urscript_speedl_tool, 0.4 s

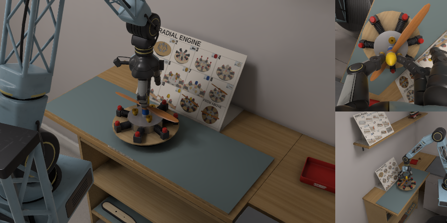R -70 781 1155, 0 100 0, 11 0 99, 25, tips 0 -26 176, 30 104 171, 0 23 178, -30 108 170. Base. Camera 1844, 1 59 81, 100 -1 0

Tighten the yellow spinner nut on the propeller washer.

speedl(in_tool([0.000, 0.000, -0.001, 0.01, -0.01, 1.67]), a=5)
rq_move(238)
set_thumb([0.000, 0.005, 0.000])
set_index([0.000, -0.010, 0.007])
set_middle([0.000, -0.003, -0.001])
set_ring([0.000, -0.009, 0.005])
set_base([0.000, 0.000, 0.000])
